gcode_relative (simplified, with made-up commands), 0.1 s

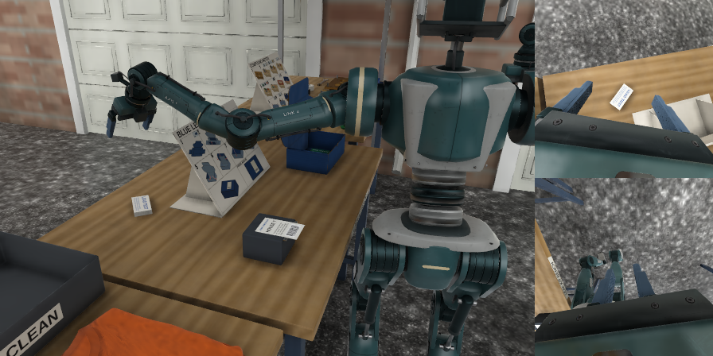R 311 -258 320, 0 0 -100, 0 -100 0, 33. L 9 875 278, 30 49 -82, 83 -56 -3, 105. Base. Camera -1085 236 666, 89 18 -42, 20 -98 -1

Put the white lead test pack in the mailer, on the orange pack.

T2 G91 G1 X2.5 Y-1.4 Z-24.5 A-0.2 B-0.2 C0.5 S104.8
